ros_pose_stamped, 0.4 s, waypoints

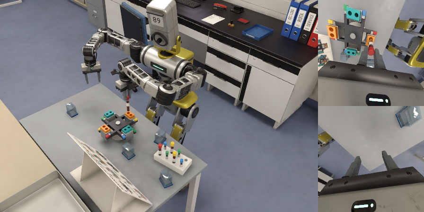R 300 -370 173, 0 0 -100, 85 -53 0, 62. L 317 -50 219, 0 0 -100, -99 11 0, 18. Base. Camera 1168 876 1202, -59 -49 -64, -64 76 2
right_pose: {position: {x: 0.3001, y: -0.3696, z: 0.1731}, orientation: {x: 0.875, y: 0.484, z: 0.001, w: 0.000}}
right_gripper: {position: 0.0621}
left_pose: {position: {x: 0.3170, y: -0.0498, z: 0.2194}, orientation: {x: 0.666, y: -0.746, z: 0.000, w: 0.002}}
left_gripper: {position: 0.0178}
base: {forward: 0.0000, left: 0.0000, turn_left: 0.000}

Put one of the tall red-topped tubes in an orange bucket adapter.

right_pose: {position: {x: 0.3001, y: -0.3697, z: 0.1730}, orientation: {x: 0.875, y: 0.484, z: 0.001, w: 0.000}}
left_pose: {position: {x: 0.3173, y: -0.0497, z: 0.1903}, orientation: {x: 0.666, y: -0.746, z: 0.000, w: 0.002}}
left_gripper: {position: 0.0120}
base: {forward: 0.0000, left: 0.0000, turn_left: -0.001}
